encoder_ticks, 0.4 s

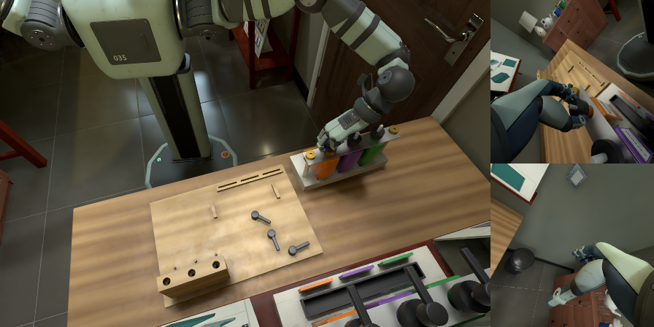R joints 169 37 41 88 78 -27 -37, 476 -328 1239, 1 1 -100, 96 -29 0, 81, tips 13 -10 103, 18 89 104, 3 90 105, -11 90 102. L joints 137 52 -33 62 -67 -68 -71, 402 510 950, 0 1 -100, -27 96 1, 28, tips 13 -18 104, 20 -59 105, 5 -59 105, -8 -36 46. Torso joints 698. Base. Camera 812 277 1536, -54 1 -84, 7 100 -3
3974,2464,2510,3051,2937,1746,1623,81,13,-10,103,18,89,104,3,90,105,-11,90,102,3612,2640,1670,2750,1288,1272,1242,28,13,-18,104,20,-59,105,5,-59,105,-8,-36,46,698,0,0,2048

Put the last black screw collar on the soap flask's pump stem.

3977,2465,2510,3054,2938,1747,1623,81,13,-10,103,18,89,104,3,90,105,-11,90,102,3589,2665,1727,2709,1275,1206,1235,31,13,-17,104,20,-60,105,5,-61,105,-8,-36,46,698,0,0,2048
